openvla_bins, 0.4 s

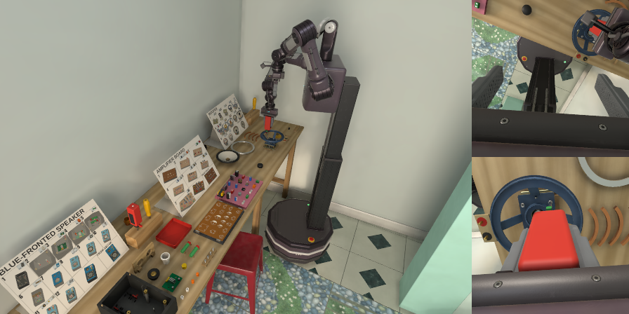R 232 -237 2067, -2 82 57, -90 -26 35, 42. L 239 -408 1761, -3 83 56, 15 -55 82, 110. Base. Camera 1964, 3 -82 -57

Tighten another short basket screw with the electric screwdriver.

128 128 128 128 128 128 69 128 128 128 128 128 128 255 128 128 128
